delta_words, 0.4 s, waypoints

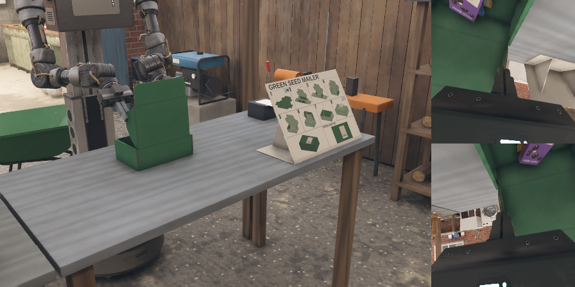R -312 394 1363, 49 62 -61, 78 0 63, 2. L -149 394 1500, 53 61 -59, 75 0 67, 2. Base. Camera 574, -1 34 94, 100 2 0

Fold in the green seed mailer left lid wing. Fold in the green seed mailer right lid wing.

R left 19 down 28 away 24 tipnear 10 cw 2 tipright 8 close 2 L left 21 down 28 away 22 tipnear 9 ccw 1 tipright 9 close 2 B500500500
